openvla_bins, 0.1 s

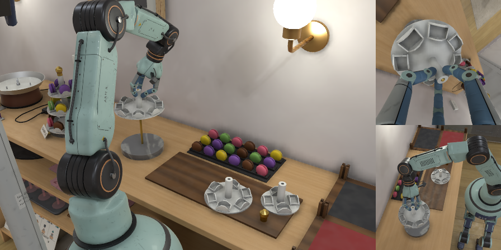R -175 -119 1396, -39 74 54, -88 -48 3, 18, tips 0 -13 146, 16 9 147, -17 10 147. Base. Camera 1656, -1 -88 -48

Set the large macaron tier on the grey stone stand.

128 136 132 129 127 130 4 128 128 128 128 128 128 128 128 128 128 128 128
